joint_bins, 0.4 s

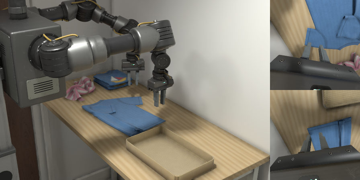R joints 96 13 -118 78 -65 11 -119, 590 -151 109, 0 0 -100, -100 -8 0, 27. L joints 97 1 -127 63 -59 23 36, 626 105 110, 0 0 -100, -87 49 0, 27. Torso joints 791. Base. Camera -408 -1358 867, 53 74 -41, 81 -58 0

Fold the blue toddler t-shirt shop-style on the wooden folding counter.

110 115 119 95 140 130 114 63 101 114 126 74 125 133 99 63 128 128 128 128
